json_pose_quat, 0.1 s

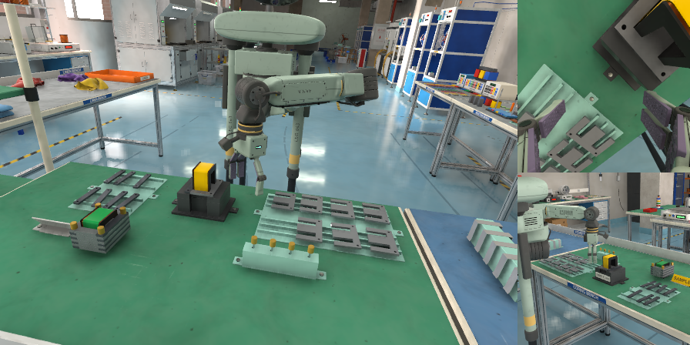R 587 38 85, 0 -1 -100, -71 -71 1, 104. Base. Camera 1325 186 466, -90 -14 -42, -18 98 6
{"arm": {"position": [0.587, 0.038, 0.085], "rotation": [0.003, 0.924, -0.383, 0.000], "gripper": 0.104}, "base": [0.000, 0.000, 0.000]}

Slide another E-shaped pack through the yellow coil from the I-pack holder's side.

{"arm": {"position": [0.579, 0.055, 0.082], "rotation": [0.001, 0.983, -0.184, 0.001]}}
